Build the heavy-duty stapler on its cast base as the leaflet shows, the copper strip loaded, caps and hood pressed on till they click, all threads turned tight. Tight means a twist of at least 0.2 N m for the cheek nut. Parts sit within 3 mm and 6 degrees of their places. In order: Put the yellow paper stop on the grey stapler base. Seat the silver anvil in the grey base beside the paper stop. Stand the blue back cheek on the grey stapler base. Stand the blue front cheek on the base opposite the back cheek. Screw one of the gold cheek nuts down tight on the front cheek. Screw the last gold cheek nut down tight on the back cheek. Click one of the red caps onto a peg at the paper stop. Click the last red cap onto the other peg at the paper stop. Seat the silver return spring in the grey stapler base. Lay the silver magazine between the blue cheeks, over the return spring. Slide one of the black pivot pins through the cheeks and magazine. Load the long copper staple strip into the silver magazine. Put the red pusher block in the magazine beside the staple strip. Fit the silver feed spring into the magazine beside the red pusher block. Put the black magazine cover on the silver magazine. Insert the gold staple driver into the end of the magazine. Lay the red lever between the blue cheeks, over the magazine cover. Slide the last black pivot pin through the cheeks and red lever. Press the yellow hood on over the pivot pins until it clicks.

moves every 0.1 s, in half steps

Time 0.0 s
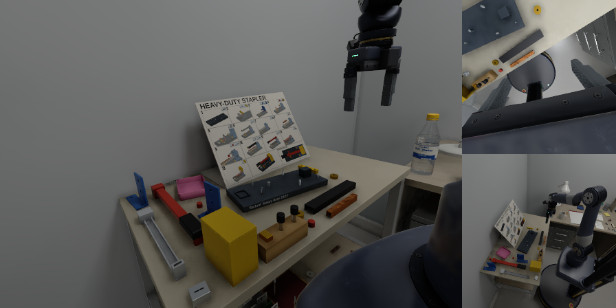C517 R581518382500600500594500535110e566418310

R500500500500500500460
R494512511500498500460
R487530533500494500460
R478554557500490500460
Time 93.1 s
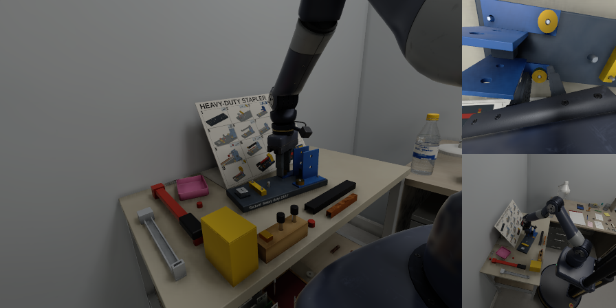C517 R536569410500600500442500419030e547449353

R500498498502400500500
R500498498502400500500
R502498498500402500500
R502500498500400500500
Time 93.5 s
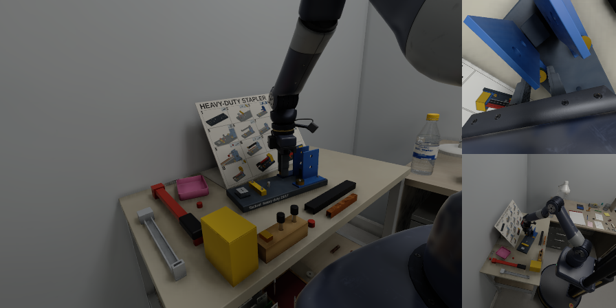C517 R536569410500600501504501400030e547448353

R500500498500402500500
R500498498500410500469
R500498498500452500500
R502498498500508500500
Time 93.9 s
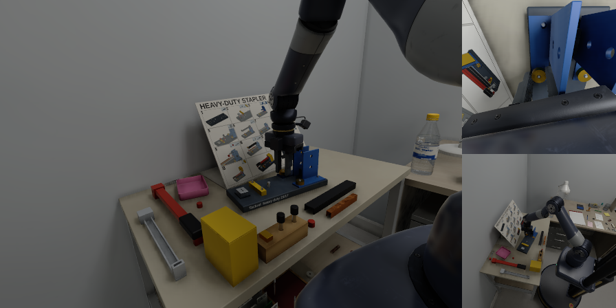C517 R536569410500600501566501425024e547448353

R502500498500560500500
R502500498500594500500
R502498498500608500500
R502498498500610500500
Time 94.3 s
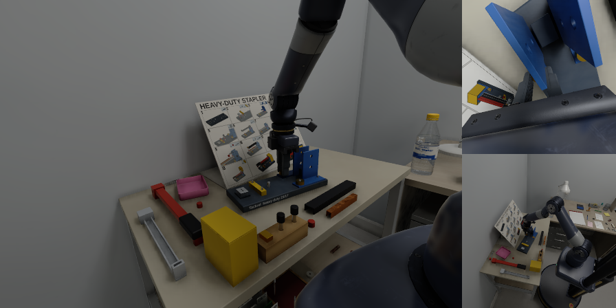C517 R536569410500600501510501401024e547448353

R502498498500608500500
R502498498500610500500
R502498498500612500500
R502498498500604502500
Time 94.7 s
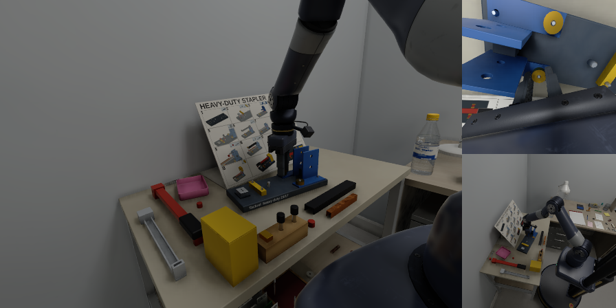C517 R536569410500600501434501425024e547448353

R502498498500576502500
R502498498500536500510
R502498498500478500507
R500498500500426500500
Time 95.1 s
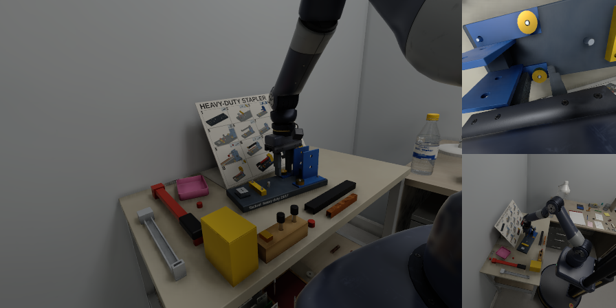C517 R537569410500600501417500445031e547448353

R500500500500404500500
R500500498500400500500
R500498498500400500500
R500498498500400500500
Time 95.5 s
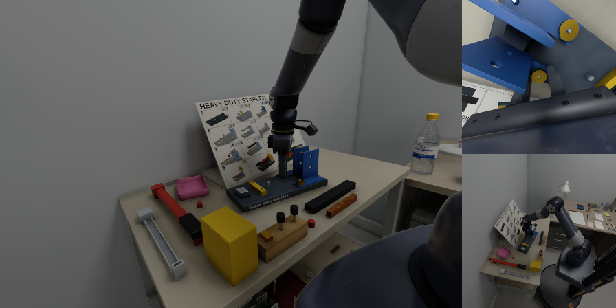C517 R536569410500600501476501403031e547449353

R500498498500402500500
R502500498500402500500
R502498498500400500500
R500498498500408500469
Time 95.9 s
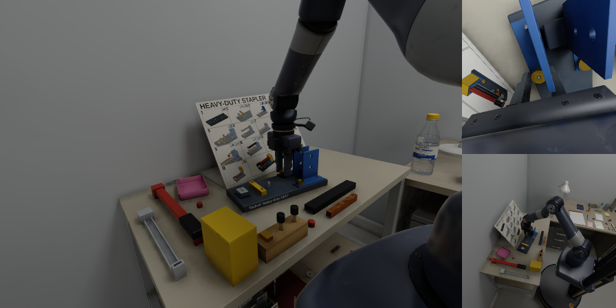C517 R537569410500600500549500413031e547449353

R500498500500454500500
R500500498500508500500
R502500498500560500500
R502500498500594500500
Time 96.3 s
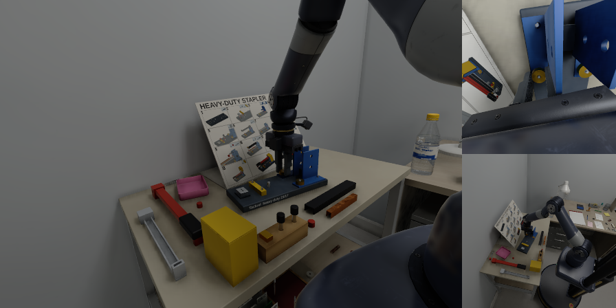C517 R536569410500600500557500418023e547449353

R500500498500608500500
R500500498500612500500
R500500498500610500500
R500500500500610500500
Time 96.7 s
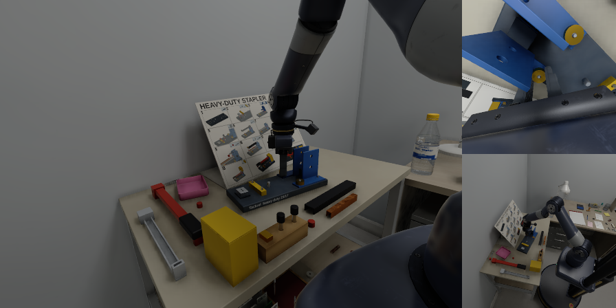C517 R536569410500600500469500405023e547449353

R502500500500610500500
R502500500500604500500
R502500500500576500500
R502500500500542500500
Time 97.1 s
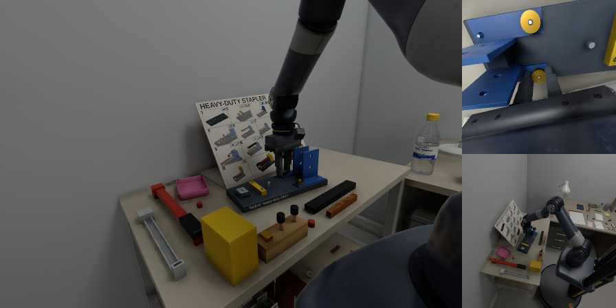C517 R536569409500600500414500449023e547449353

R502498500500518500500
hold
hold
R502498500500458500510
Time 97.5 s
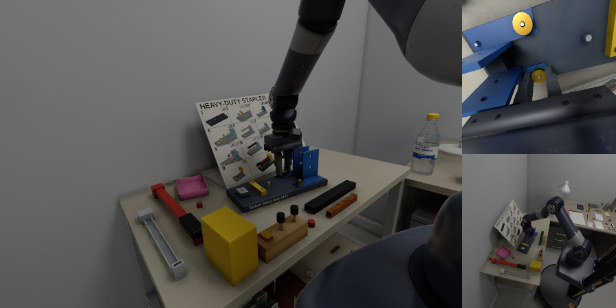C517 R536569409500600500410500457023e547449353

R502498500500416500507
R502500500500402500500
R500500498500400500500
R500498498502400500500
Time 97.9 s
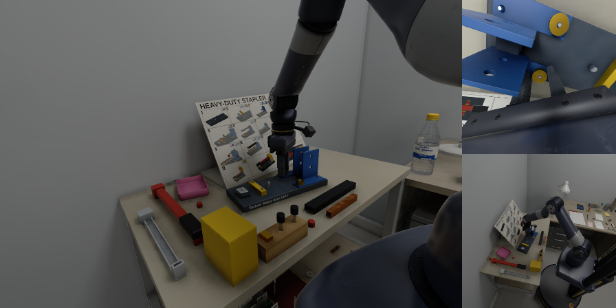C517 R537569410500600500457500410030e547449353

R500498498502398500500
R500498498500402500500
R500498498498400500500
R502498498500402500500
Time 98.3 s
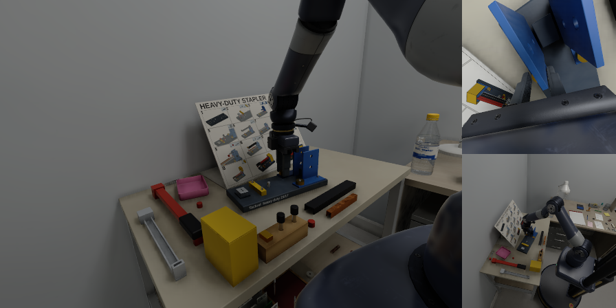C517 R536569410500600501523501403030e547449353

R502500498500410500470
R500498498500454500500
R500498498500508500500
R500498498500560500500
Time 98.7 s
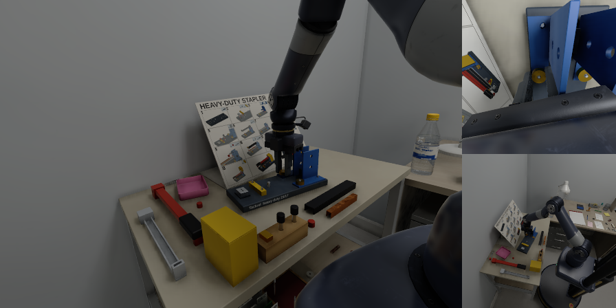C517 R536569410500600501564500423024e547449353

R500498498500594500500
R500498498500606502500
R500498498500610502500
R500498498500612500500
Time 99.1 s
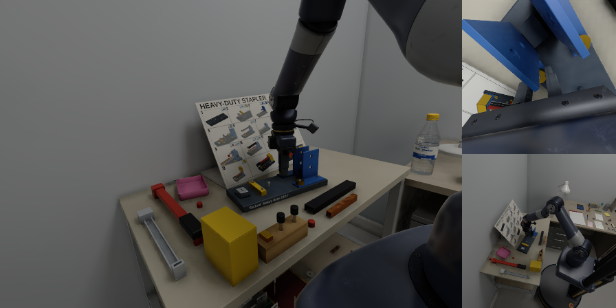C517 R536569410500600500490500401023e547449353

R500498500500610500500
R500498500500610500500
R500498500500606500500
R502498500500574500500
